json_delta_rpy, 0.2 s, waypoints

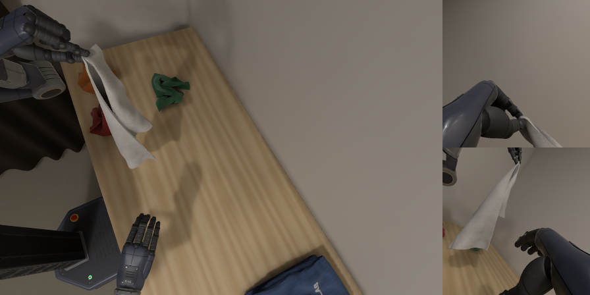R 412 -208 273, 37 61 -70, 46 54 71, 84, tips 15 -3 125, 21 96 125, 4 97 125, -13 96 121, -28 97 106. L 476 112 599, 79 -20 -58, -56 13 -82, 0, tips 16 -39 126, 16 -54 126, 7 -45 63, -10 -43 56, -22 -42 51. Base. Camera 536 -308 950, 27 32 -91, 88 -46 10

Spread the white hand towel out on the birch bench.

{"right": {"position": {"x": 6.1, "y": 6.8, "z": 2.5}, "rotation": {"roll": 3.8, "pitch": 5.1, "yaw": -0.8}, "grip": 0.80, "thumb": {"thumb_x": 0.0, "thumb_y": 3.0, "thumb_z": 0.0}, "index": {"index_x": 0.0, "index_y": -1.0, "index_z": 0.0}, "middle": {"middle_x": 0.0, "middle_y": -1.0, "middle_z": 0.0}, "ring": {"ring_x": 0.0, "ring_y": -5.0, "ring_z": 0.0}, "little": {"little_x": 0.0, "little_y": -4.0, "little_z": 2.0}}, "left": {"position": {"x": 4.4, "y": 2.4, "z": -5.8}, "rotation": {"roll": 0.2, "pitch": 0.7, "yaw": -6.5}, "thumb": {"thumb_x": 0.1, "thumb_y": -15.7, "thumb_z": -5.4}, "index": {"index_x": 2.6, "index_y": 15.9, "index_z": -5.7}}, "base": {"forward": 0.0, "left": 0.2, "turn_left": 0.0}}
